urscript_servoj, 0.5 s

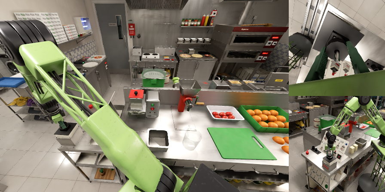R joints -13 42 107 0 31 -71, 816 171 188, 0 0 -100, 99 -12 0, 47. Torso joints 816. Camera 0 131 871, 55 -58 -60, -73 -69 0
servoj([-0.2218, 0.7319, 1.8627, 0.0029, 0.5443, -1.2322])
rq_move(139)
set_torso([0.816])

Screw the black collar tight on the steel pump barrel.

servoj([-0.2225, 0.7321, 1.8628, -0.0012, 0.5437, -0.5291])
rq_move(160)
